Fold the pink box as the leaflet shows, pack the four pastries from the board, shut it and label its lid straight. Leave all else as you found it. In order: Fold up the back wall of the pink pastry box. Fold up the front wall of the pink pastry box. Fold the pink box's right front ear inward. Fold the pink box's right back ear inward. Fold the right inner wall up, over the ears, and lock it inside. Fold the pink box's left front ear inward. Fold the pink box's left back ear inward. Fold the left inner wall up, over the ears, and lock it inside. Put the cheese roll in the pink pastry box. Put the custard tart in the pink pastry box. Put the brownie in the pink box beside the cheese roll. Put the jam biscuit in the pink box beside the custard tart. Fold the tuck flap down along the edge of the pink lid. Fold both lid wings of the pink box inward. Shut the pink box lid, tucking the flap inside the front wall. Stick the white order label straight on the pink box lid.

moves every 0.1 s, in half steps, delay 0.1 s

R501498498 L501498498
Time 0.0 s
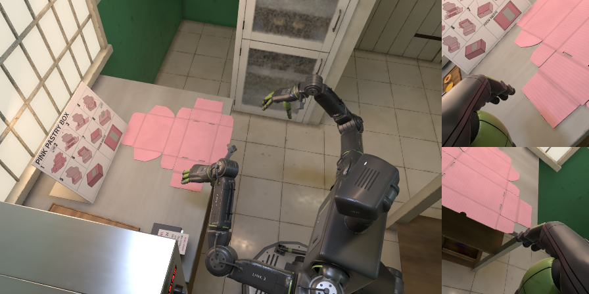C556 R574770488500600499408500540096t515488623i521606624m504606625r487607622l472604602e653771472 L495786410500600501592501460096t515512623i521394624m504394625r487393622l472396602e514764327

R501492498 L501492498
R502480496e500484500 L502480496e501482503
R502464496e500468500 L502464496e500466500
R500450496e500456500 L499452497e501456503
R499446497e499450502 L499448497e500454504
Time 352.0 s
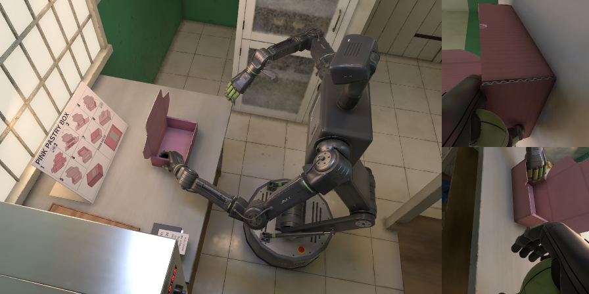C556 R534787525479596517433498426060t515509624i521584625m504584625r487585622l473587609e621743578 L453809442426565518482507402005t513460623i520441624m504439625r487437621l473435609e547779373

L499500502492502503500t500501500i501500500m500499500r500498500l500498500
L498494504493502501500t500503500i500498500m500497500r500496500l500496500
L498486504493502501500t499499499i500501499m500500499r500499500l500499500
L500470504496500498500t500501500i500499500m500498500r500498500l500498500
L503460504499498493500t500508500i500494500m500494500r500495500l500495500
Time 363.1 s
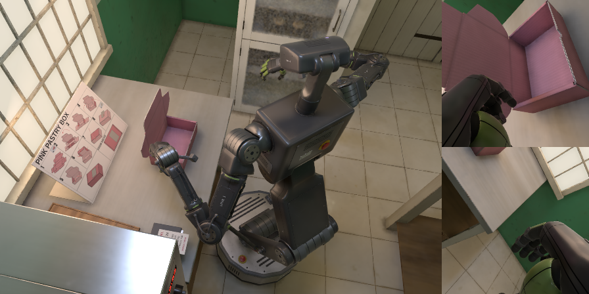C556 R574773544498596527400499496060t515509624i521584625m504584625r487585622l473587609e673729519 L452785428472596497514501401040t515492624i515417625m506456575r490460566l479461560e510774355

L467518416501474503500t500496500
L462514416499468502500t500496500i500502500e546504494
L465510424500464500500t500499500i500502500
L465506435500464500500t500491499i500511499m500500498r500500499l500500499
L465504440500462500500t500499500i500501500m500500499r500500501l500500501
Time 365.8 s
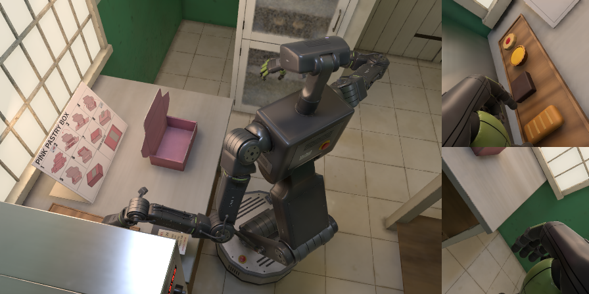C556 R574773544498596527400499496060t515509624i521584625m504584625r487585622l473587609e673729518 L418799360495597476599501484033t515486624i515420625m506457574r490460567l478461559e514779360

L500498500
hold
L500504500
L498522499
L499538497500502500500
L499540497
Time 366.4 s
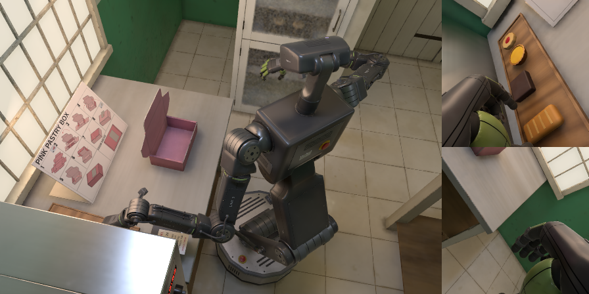C556 R574773544498596527400499496060t515509624i521584625m504584625r487585622l473587609e673729518 L418802360495597476599501484033t515486624i515420625m506457574r490460567l478461559e515779361

L500534500
L500532500
L502526501
L502514501
hold
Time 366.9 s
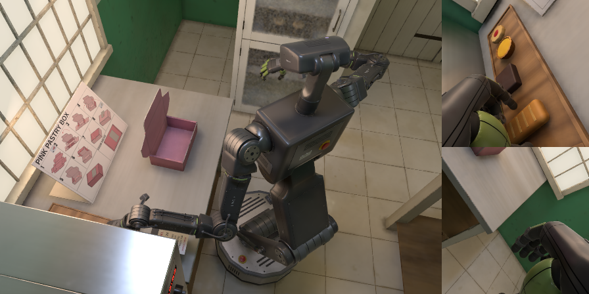C556 R574773544498596527400499496060t515509624i521584625m504584625r487585622l473587609e673729518 L418811360495597476599501483033t515486624i515420625m506457574r490460567l478461559e517781363

hold
Lt500491500i500508500
Lt500488500i500512500
Lt500488500i500512500
Lt500490500i500511500
Lt500501500i500501500
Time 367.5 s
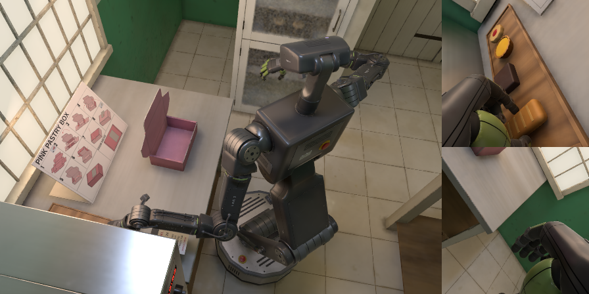C556 R574773544498596527400499496060t515509624i521584625m504584625r487585622l473587609e673729518 L417811360495597476599501483018t515476625i515430625m506457574r490460567l478461559e517781363

Lt501497499i501504499m500500498r500500498l501500499
L501494498m500500497r500500497l501500497
L500476500t500492499i500507499m500500497r500500497
L499452502500502500500m500500497r500500497l500500497
L504422506500504500500t500493499m500500497r500500497
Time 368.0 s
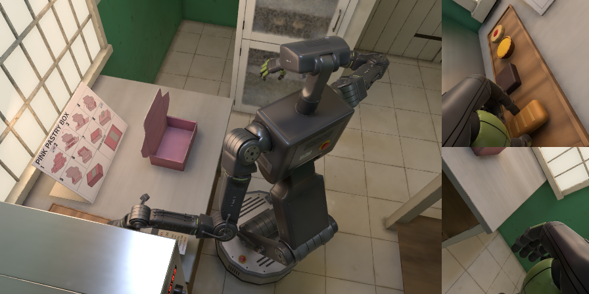C556 R574773544498596527400499496060t515509624i521584625m504584625r487585622l473587609e673729518 L417808360495597476599501483016t515475625i515432626m506456571r490460563l479461557e516780361

L509412518500510500500m500500497r500500497l500499498
L521434538500524500500m500500497r500499498
L531464554500534500500
L534484562500538500500
L534494562499538502500r500499499l500499499
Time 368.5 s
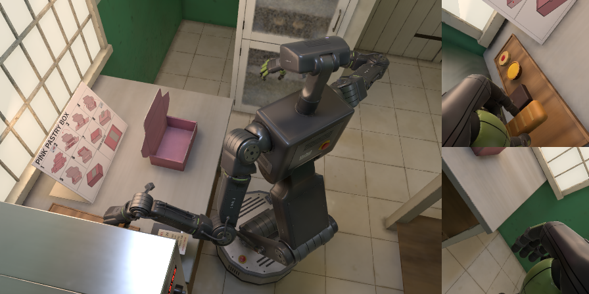C556 R574773544498596527400499496060t515509624i521584625m504584625r487585622l473587609e673729519 L423792369489597477593502463015t515474625i515433626m506456567r490459560l479460554e517777356

L534496562499538502500
L535496560500538500500
L535494560500538500500
L535494560500536500500
L534496562502536501500
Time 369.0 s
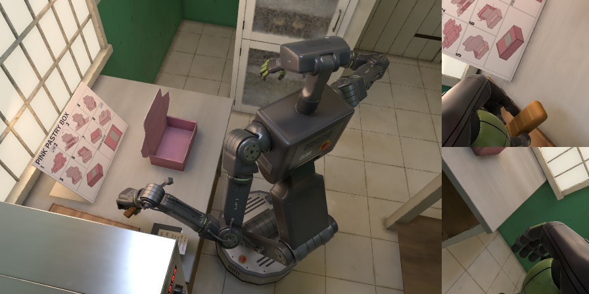C556 R574773544498596527400499496060t515509624i521584625m504584625r487585622l473587609e673729519 L432790386480596481574502432014t515474624i515433626m506456567r490459559l478459553e521776354

L533496559500538500500e504500497
L533496559500538500500
L532494561500538500500
L532494561499538502500
L534494562499538502500
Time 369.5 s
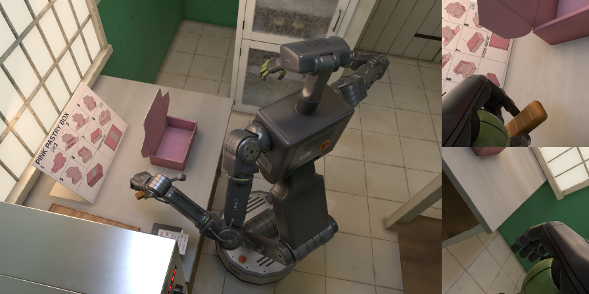C556 R574773544498596527400499496060t515509624i521584625m504584625r487585622l473587609e673729519 L441789403474596488545501411014t515474624i515433626m506456567r490459559l478459553e520775353

L534496562500538500500
L532496565500538500500
L530494569500538500500
L530494574500538500500
L527494579500536500500
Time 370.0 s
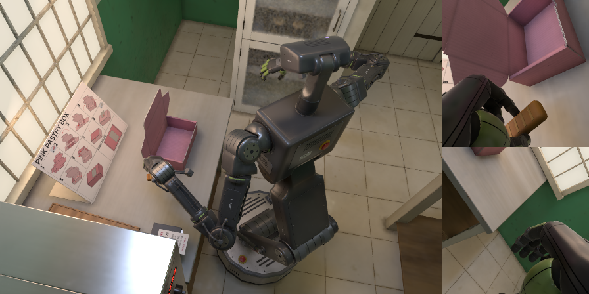C556 R574773544498596527400499496060t515509624i521584625m504584625r487585622l473587609e673729519 L450788422470595497510501401014t515474624i515433626m506456567r490459559l478459553e512773353

L526496585500536500500e443504527
L524498593502532501500
L521500600502524501500
L512502605502514501500
L507504606502508501500
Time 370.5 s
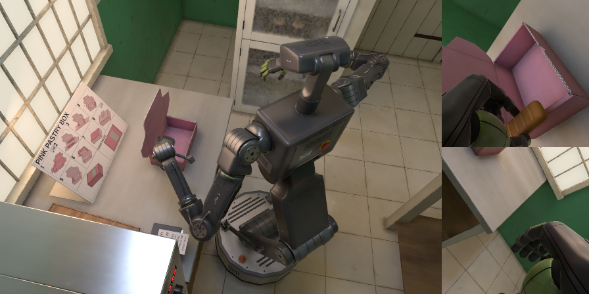C556 R574773544498596527400499496060t515509624i521584625m504584625r487585622l473587609e673729519 L457788448470595506482500402014t515474624i515433626m506456567r490459559l478459553e494774365

L506504608502504501500t499495499e456518587
L505506606504502502500e468522594
L506514604504502502500e479520590
L506528590e492516577
L501552561e513516545
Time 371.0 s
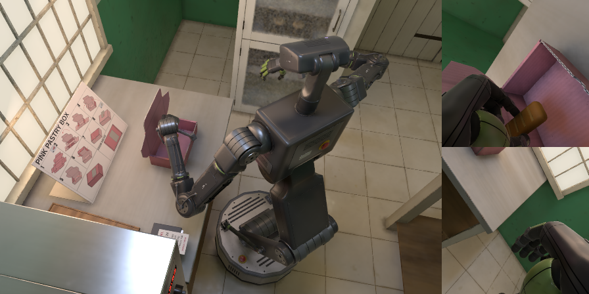C556 R574774544498596527400499496060t515509624i521584625m504584625r487585622l473587609e673729519 L458791477469595507478500402014t514474624i515433626m506456567r490459559l478459553e486779388

L498572530e527518514
L497578510502502501500e529516497
L498570499
L499550497
L499532497t501497499i501504499
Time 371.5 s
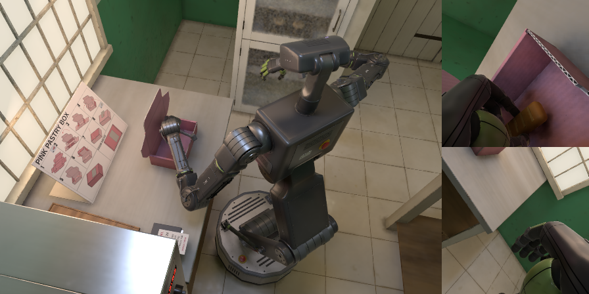C556 R574773544498596527400499496060t515509624i521584625m504584625r487585622l473587609e673729518 L457810483469595508477501403014t514474624i515433626m506456567r490459559l478459553e492782389

L499514497t500499500i500501500
L501502498t500501500i500498500
Lt500503500i500496500
Lt500506500i500493500m500500501r500500501l500500501
Lt501509500i500492500m500501503r500501503
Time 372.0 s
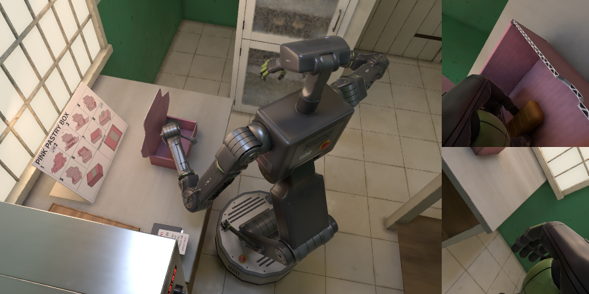C556 R574774544498596527400499496060t515509624i521584625m504584625r487585622l473587609e673729519 L457813484468594508477501403018t514476624i515430626m506456567r490459559l478459553e492782389

Lt501506500m500500505r500501505l500500503
Lm500500505l501502503
Lm500499504l501502503
Lr500500502l501501503
Ll500500502
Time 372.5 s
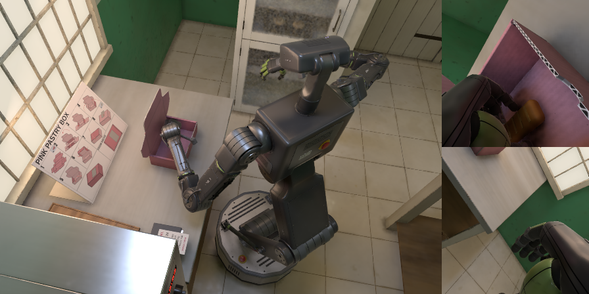C556 R574774544498596527400499496060t515509624i521584625m504584625r487585622l473587609e673729518 L457813484468595508477501403029t515483624i515423626m506456574r490460565l479461558e492782389

Lm500500501
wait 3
Lt500499500
hold
L500498496
hold
hold
L500452500
L499408497t500502500i500499500
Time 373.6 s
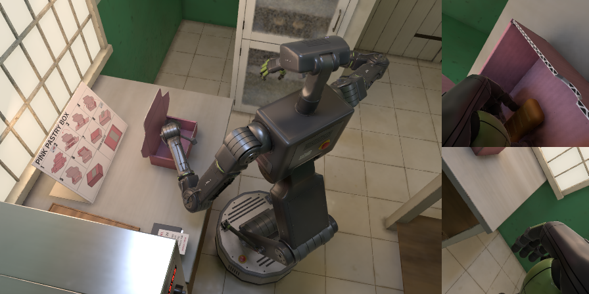C556 R574774544498596527400499496060t515509624i521584625m504584625r487585622l473587609e673729518 L457812483469595508477501403028t515483624i515423626m506456574r490460566l479461559e491782389

L498398481e470484503
L499414462501498498500t500504500i500496500
L499442441
L499472428498498499500t500505500i500495500
L499488423498498499500
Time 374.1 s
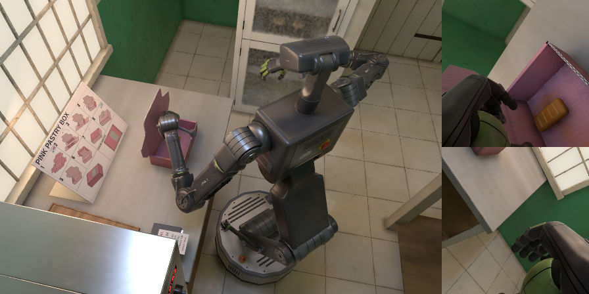C556 R574774544498596527400499496060t515509624i521584625m504584625r487585622l473587609e673729518 L457790474468595509478502402034t515486624i515419626m506456574r490460566l479461559e487777381

L498492425498498499500t500505500i500495500
L498494425498498499500t500504500e528490440
L499494423498498499500t500505500i500495500
L500492421498496499500t500504500
L496488419498496499500t500505500i500496500
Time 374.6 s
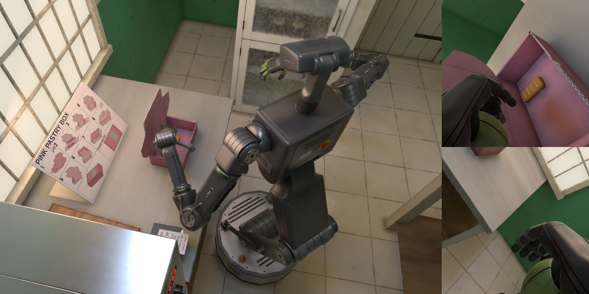C556 R574774544498596527400499496060t515509624i521584625m504584625r487585622l473587609e673729519 L457789453469595507480501402044t515493624i515412626m506456574r490460566l479461559e494773364

L491482412498492499500
L483472406498486499500e545488456
L474466406499480502500e540490464
L464464408498478504500e531490471
L450474414498476504500
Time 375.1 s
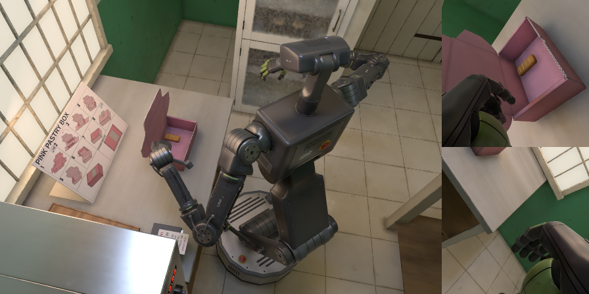C556 R574774544498596527400499496060t515509624i521584625m504584625r487585622l473587609e673729519 L452782428468595503492500400049t515497624i515410626m506456574r490460566l479461559e505770352

L432488421499474502500
L422502429499474502500
L415512437498474504500
L413516442498474504500
L412518444498476504500
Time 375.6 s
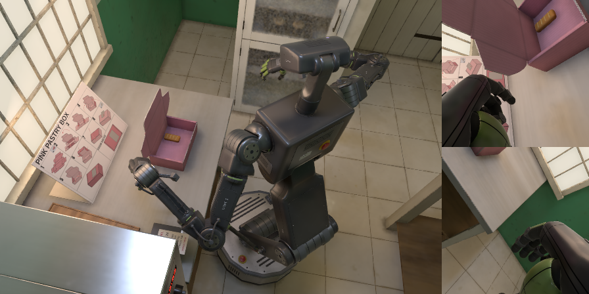C556 R574773544498596527400499496060t515509624i521584625m504584625r487585622l473587609e673729519 L431781407466594494516500401049t515497624i515410626m506456574r490460566l479461559e504768350

L411518446497476505500
L412518444497476505500
L412518444498476504500
L411518446498476504500
L411518446497476505500
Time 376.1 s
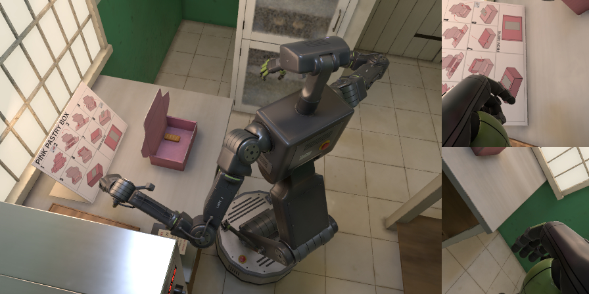C556 R574773544498596527400499496060t515509624i521584625m504584625r487585622l473587609e673729519 L407786392466593486538500408049t515497624i515410626m506456574r490460566l479461559e495765353

L413518447497476505500
L414516445500476504500
L415520446499478506500
L428538457497480505500
L445552467498484504500
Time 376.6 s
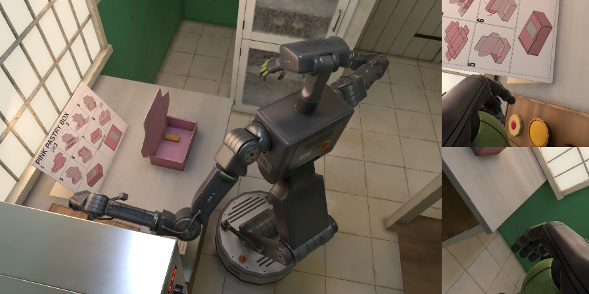C556 R574773544498596527400499496060t515509624i521584625m504584625r487585622l473587609e673729518 L383793376467592478558501418049t515497624i515410626m506456574r490460566l479461559e482760358

L471536483
L491510495499498502500
hold
hold
hold
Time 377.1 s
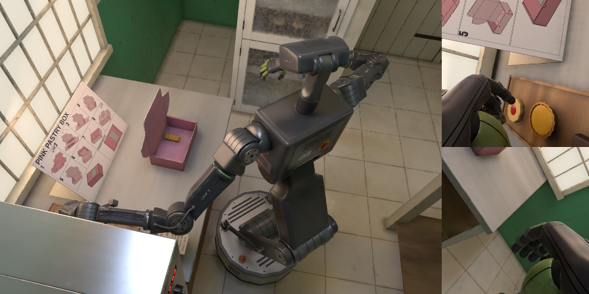C556 R574773544498596527400499496060t515509624i521584625m504584625r487585622l473587609e673729518 L377799373468592476562501422049t515497624i515410626m506456574r490460566l479461559e480760360

hold
L503498504
hold
hold
L502496501
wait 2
L502516501
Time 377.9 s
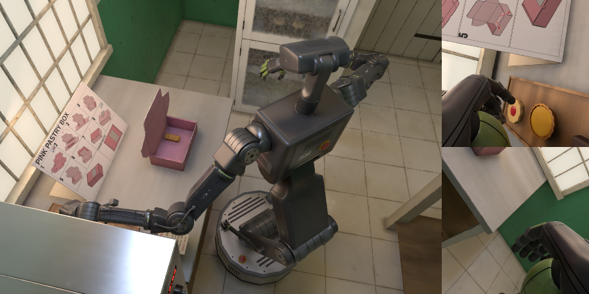C556 R574773544498596527400499496060t515509624i521584625m504584625r487585622l473587609e673729519 L377799373468592476562501422049t515497624i515410626m506456574r490460566l479461559e480760360

L499536502
L499540502
L499534502
L502532501
L504528500
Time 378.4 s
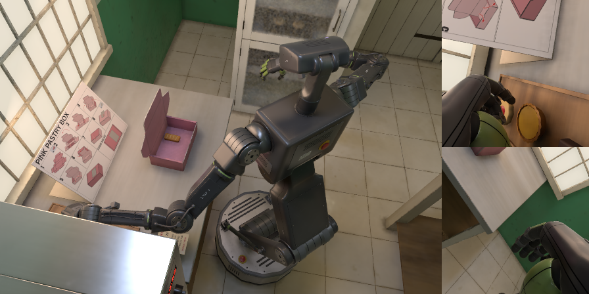C556 R574773544498596527400499496060t515509624i521584625m504584625r487585622l473587609e673729519 L376808373468592476562501422049t515497624i515410626m506456574r490460566l479461559e479762364

L503514499
L503502499
hold
Lt500495500i500505500
Lt500489500i500511500
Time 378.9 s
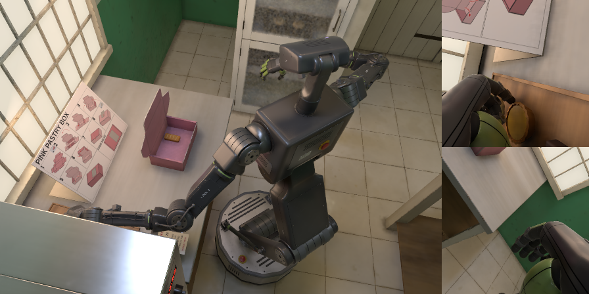C556 R574773544498596527400499496060t515509624i521584625m504584625r487585622l473587609e673729519 L376811373468592476562501422048t515496624i515411626m506456574r490460566l479461559e480763364

Lt500489500i500511500
Lt500490500i500511500
Lt500490500i500505500
Lt500501500i500501500
Lt501499499i501505499m500500499r500500499
Lt501499499i501508499m500500497r500500497l500500498
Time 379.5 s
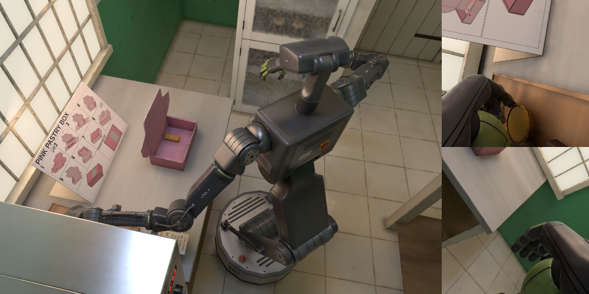C556 R574773544498596527400499496060t515509624i521584625m504584625r487585622l473587609e673729519 L376811373468592476562501422031t514485625i515422626m506456574r490460566l479461559e480763364

L502494501t501495499i501508499
L502478501t500493500m500500497r500500497l501500497
L502456501m500500497r500500497
L505426503t500493500m500500497l500499498
L514408507500504500500m500500497r500499498l500499498
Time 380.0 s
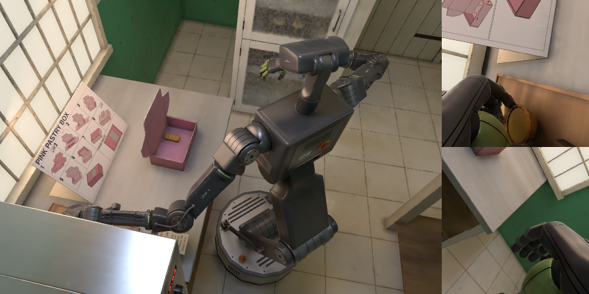C556 R574773544498596527400499496060t515509624i521584625m504584625r487585622l473587609e673729519 L377805374468592476562501422029t515485624i515425625m506456570r490460561l479460556e480761361

L541420525501512498500
L570446544501518498500
L586466552499522497500
L591476555500522496500t500495499m500500499r499499499l500500499
L591480555503524495500e546524490
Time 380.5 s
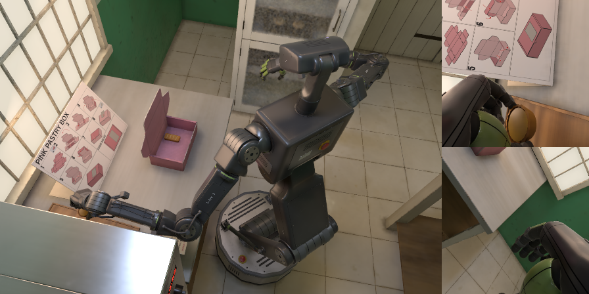C556 R574773544498596527400499496060t515509624i521584625m504584625r487585622l473587609e673729519 L392789383465592480550500413028t515484624i515425625m506456567r490459560l479459554e490763354

L590480557503524495500t500495499i500506499
L590480557502524496500
L592480558502524496500
L590482557501524494500
L590482557501524494500
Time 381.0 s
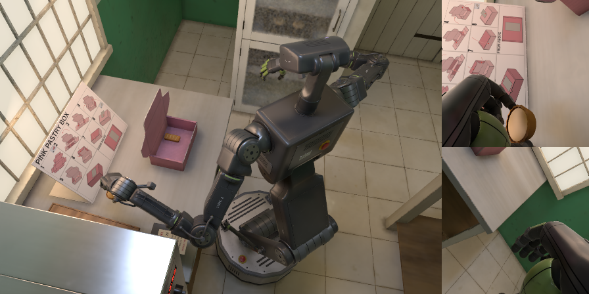C556 R574773544498596527400499496060t515509624i521584625m504584625r487585622l473587609e673729519 L417784399465593489530500405027t515483624i515426625m506456566r490458559l478459553e501768351

L590480557502524496500
L589480559502524496500
L587484562503526495500
L584490565503526495500
L573504573500526496500
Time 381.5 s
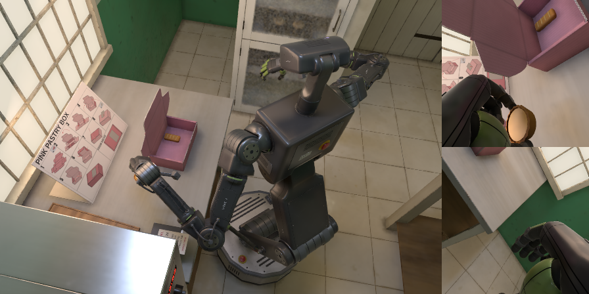C556 R574773544498596527400499496060t515509624i521584625m504584625r487585622l473587609e673729519 L441779415466594497507499400027t515483624i515426625m506456566r490458559l478459553e506769350

L561516583500526496500
L544528590502524496500e475514528
L532536592502522496500e467518539
L516534598504518497500
L500526601503514499500
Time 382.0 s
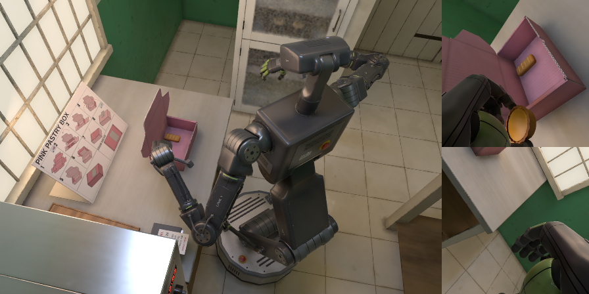C556 R574773544498596527400499496060t515509624i521584625m504584625r487585622l473587609e673729519 L455786439469595504484499401026t515483624i515427625m506456566r490458559l478459553e498772358

L492526599502510501500
L487532592504506502500
L485552564t499495500i500506500e496524547
L490572533
L495578511
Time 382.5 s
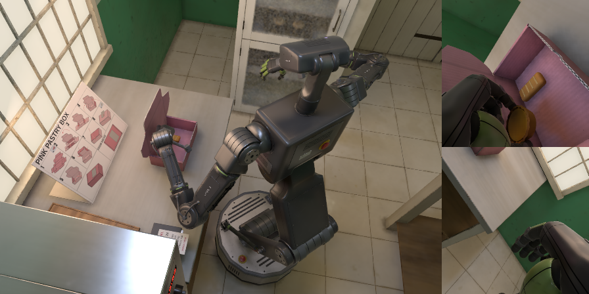C556 R574774544498596527400499496060t515509624i521584625m504584625r487585622l473587609e673729519 L453798462469595507478500402026t515483624i515427625m506456566r490458559l478459553e491776372

L497570501502500501500
L498552499
L499534497t500496499i501504499
L499516497t500499500i500501500
L501504498t500501500i500499500
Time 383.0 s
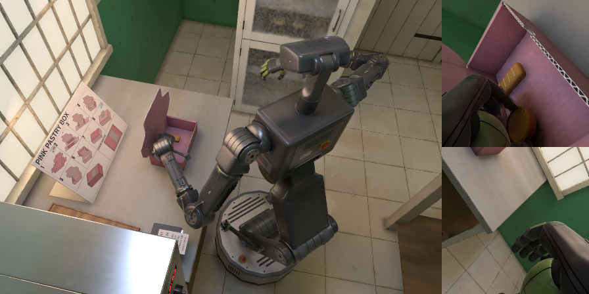C556 R574774544498596527400499496060t515509624i521584625m504584625r487585622l473587609e673729518 L452813463469595508478501402026t514483624i515427625m506456566r490458559l478459553e496779372

Lt500503500i500497500
Lt500505500i500495500
Lt500513500i500485500m500500504r500501503l500501502
Lt500510500i500488500m500500506r500501505l500501504
Lt501505500m500500506
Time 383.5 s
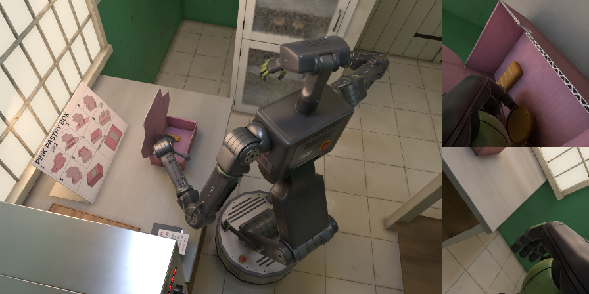C556 R574774544498596527400499496060t515509624i521584625m504584625r487585622l473587609e673729519 L452813463469595508478501402041t514493624i514416626m506456569r490459561l478460555e496779372

L500490500t501500500r500501503l501501504
L500452500m500500502r500500502l501500502e487494503
L500412496r500500502e472486502
L502400479l500500501e470478489
L507408459500498500500t500501500i500499500e480476474
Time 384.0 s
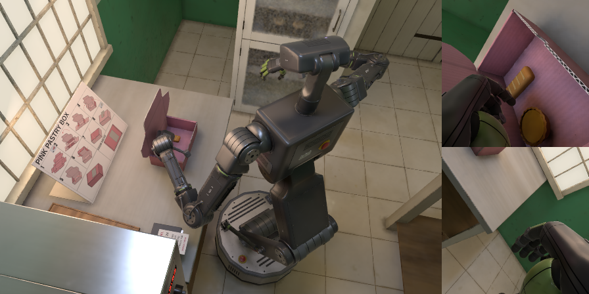C556 R574774544498596527400499496060t515509624i521584625m504584625r487585622l473587609e673729519 L452800462469595508478501402045t515495624i515412626m506456574r490459566l479461559e491776371

L515436431498496499500e509478451
L518466406497494496500i501498500e540482435
L509484395499486497500t500501500e561488432
L498492394499478497500i500499500e573492440
L484498398499470497500e572496456
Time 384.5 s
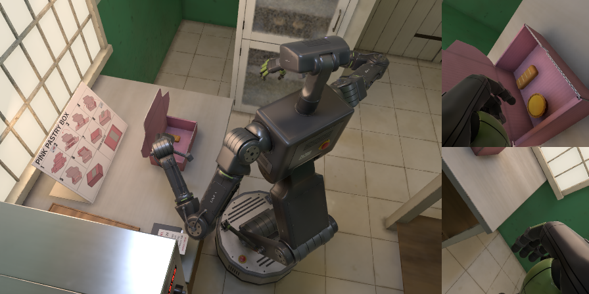C556 R574774544498596527400499496060t515509624i521584625m504584625r487585622l473587609e673729519 L455788440469595505486501401047t515496624i515410626m506456574r490460566l478461560e502772355

L470504404499464497500e565498470
L461506413498462499500e552500482
L456506419500462500500e538502492
L450506425501462498500
L445504432501462498500
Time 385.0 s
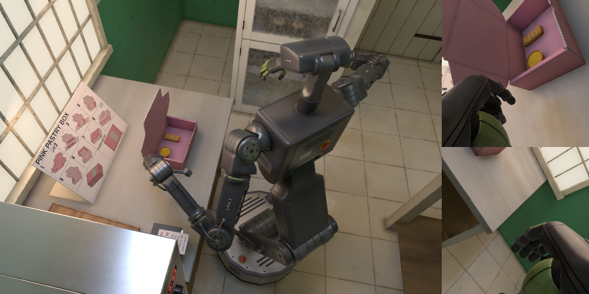C556 R574774544498596527400499496060t515509624i521584625m504584625r487585622l473587609e673729519 L445789415471596496519502402048t515496624i515410626m506456574r490460566l478461560e515772351

L440504436500462500500
L440504438498462499500
L441504439498462499500
L440502441500462500500
L440502441500462500500
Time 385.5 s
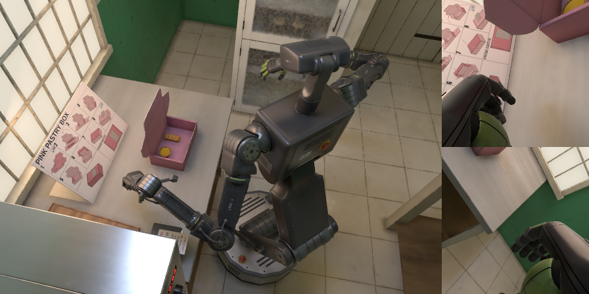C556 R574773544498596527400499496060t515509624i521584625m504584625r487585622l473587609e673729519 L429790397476596487553502415048t515496624i515410626m506456574r490460566l478461560e513772352

L440504441500462500500
L439502440500462500500
L439502440500462500500
L440502441500462500500
L440504441501464498500
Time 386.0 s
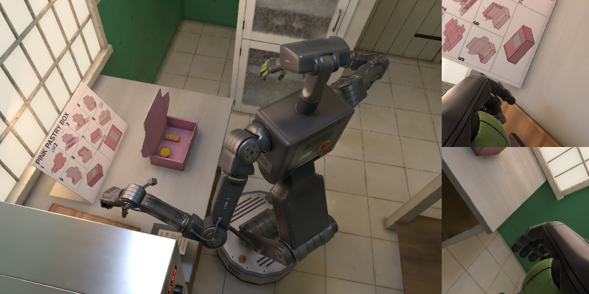C556 R574773544498596527400499496060t515509624i521584625m504584625r487585622l473587609e673729519 L412791380483597481580502440048t515496624i515410626m506456574r490460566l478461560e504771354

L440502441500464500500
L442506442500464500500
L450526448500468500500
L462542460498474499500
L480532478497486501500
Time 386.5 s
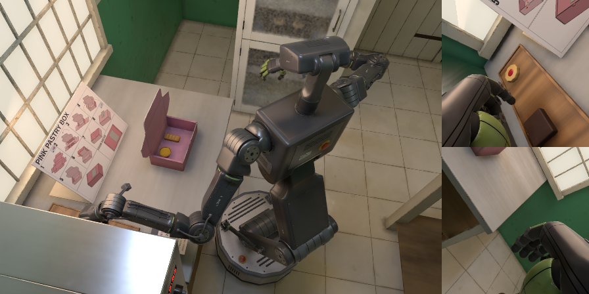C556 R574773544498596527400499496060t515509624i521584625m504584625r487585622l473587609e673729519 L397796365492597478595501469048t515496624i515410626m506456574r490460566l478461560e495770358

L494510495499496502500
hold
hold
L502518501
L500538500500502500500
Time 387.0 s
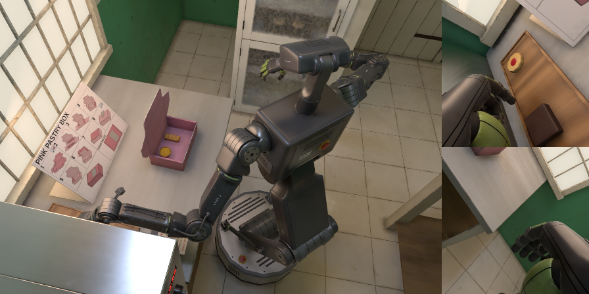C556 R574773544498596527400499496060t515509624i521584625m504584625r487585622l473587609e673729519 L395799363492597477596501473048t515496624i515410626m506456574r490460566l478461560e495770359

L499540502
L499532502
L502530501
L504528500
L503516499
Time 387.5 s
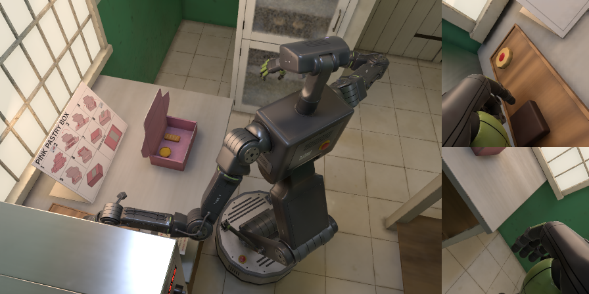C556 R574773544498596527400499496060t515509624i521584625m504584625r487585622l473587609e673729519 L395810363492597477596501472048t515496624i515410626m506456574r490460566l478461560e496772361

hold
hold
Lt500494500i500505500
Lt500488500i500511500
Li500511500
